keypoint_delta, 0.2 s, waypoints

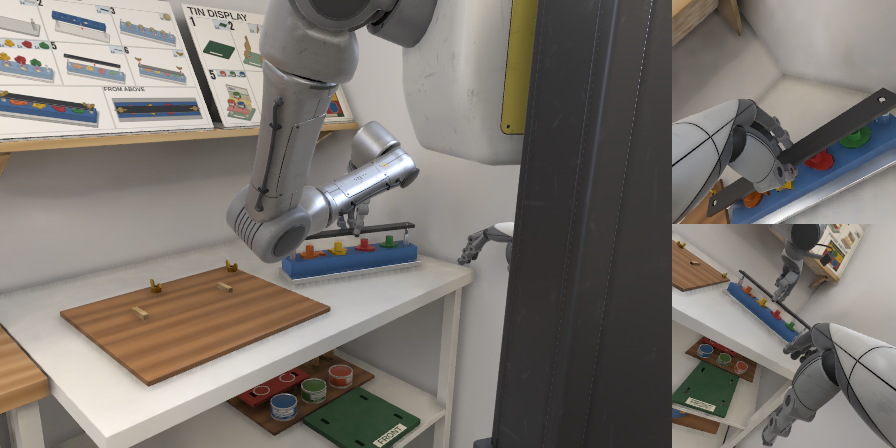R 303 354 965, -20 94 27, -56 -34 76, 104, tips 9 -10 133, 25 112 135, 7 113 135, -11 113 131. L 44 315 1163, 0 100 2, 45 2 -89, 21, tips 15 -31 134, 26 -69 135, 5 -69 135, -11 -47 60. Base. Camera 415, 0 25 97, 100 -2 0

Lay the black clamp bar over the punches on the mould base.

R500500500500500500500500500i500500500m500500500r500500500 L500515500493500512506500487t506458479i497523491m501522490r500500500 B500500500
